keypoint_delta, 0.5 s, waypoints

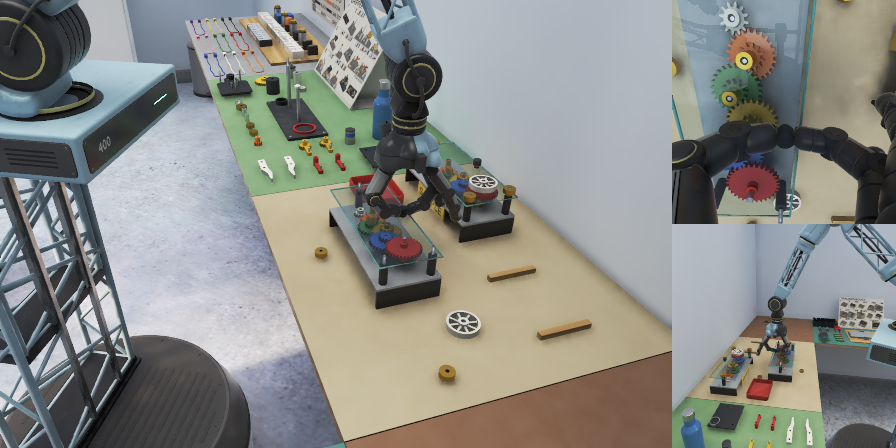R 130 569 914, 1 100 0, 95 -1 30, 11, tips 0 -17 157, 30 95 176, 0 17 159, -30 99 175. Base. Camera 666, 0 54 84, 100 0 0

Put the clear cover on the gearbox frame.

R500500500491501497508501503t500494500i500500500m500505500r500501500
